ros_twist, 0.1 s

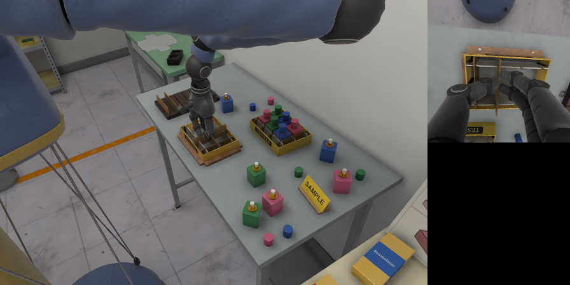R 576 -95 70, 3 9 -100, 27 96 10, 0, tips 0 -10 175, 15 9 177, -15 9 177. Base. Camera 39 -762 748, 50 58 -65, 71 -70 -8

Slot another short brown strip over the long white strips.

twist: {linear: {x: 0.000, y: 0.000, z: 0.000}, angular: {x: 0.00, y: 0.00, z: 0.00}}
gripper: {position: 0.000}
thumb: {thumb_x: 0.000, thumb_y: 0.000, thumb_z: 0.000}
index: {index_x: 0.000, index_y: 0.000, index_z: 0.000}
middle: {middle_x: 0.000, middle_y: 0.000, middle_z: 0.000}
cmd_vel: {linear: {x: 0.000, y: 0.000}, angular: {z: 0.00}}
